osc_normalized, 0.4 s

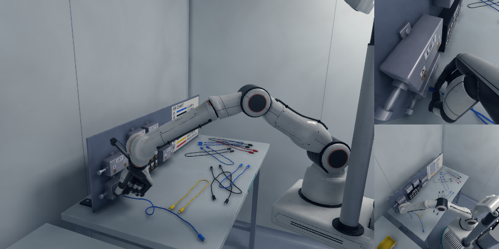R 690 470 892, 35 42 -84, 32 -90 -31, 0, tips 25 52 154, 26 79 158, 9 64 89, -15 61 80, -32 59 72. Base. Camera -178 1092 1471, 62 -74 -26, -77 -64 1

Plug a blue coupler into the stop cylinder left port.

[0.022, 0.010, 0.000, 0.000, 0.000, 0.000, 1.00, 0.000, 0.000, 0.000, 0.000, 0.000, 0.000, 0.000, 0.000, 0.000, 0.000, 0.000, 0.000, 0.000, 0.000, 0.000, 0.000, 0.000, 0.000]
